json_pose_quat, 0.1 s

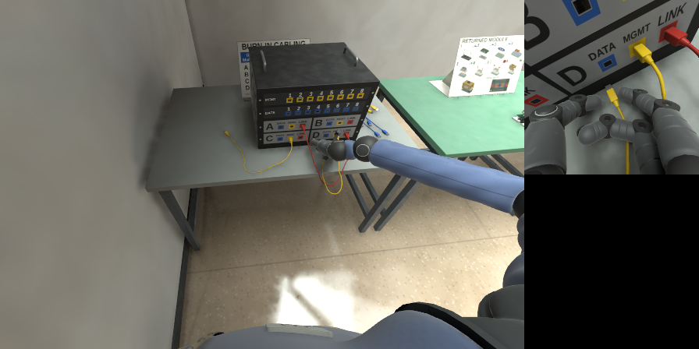R 893 -405 819, 75 -12 -65, -41 -85 -32, 3, tips 0 -28 169, 15 21 178, -15 -25 119. Base. Head -7 49. Camera 133 -18 1564, 64 -8 -76, -13 -99 0
{"arm": {"position": [0.893, -0.405, 0.819], "rotation": [0.058, -0.868, 0.264, -0.416], "gripper": 0.003, "thumb": [0.000, -0.028, 0.169], "index": [0.015, 0.021, 0.178], "middle": [-0.015, -0.025, 0.119]}, "base": [0.000, 0.000, 0.000], "head": [-0.126, 0.862]}

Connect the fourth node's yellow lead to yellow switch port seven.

{"arm": {"position": [0.893, -0.405, 0.816]}}
